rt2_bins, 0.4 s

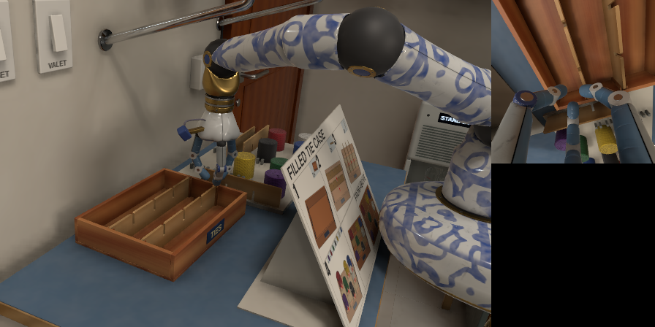R 578 73 923, -1 -2 -100, 61 -79 1, 21, tips 0 -18 147, 16 9 146, -16 10 147. Base. Camera 213 905 1337, 31 -87 -39, -92 -37 10

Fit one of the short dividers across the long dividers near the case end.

0 114 61 128 133 128 22 217 128 128 128 128 128 128 128 128 128 128 128 128
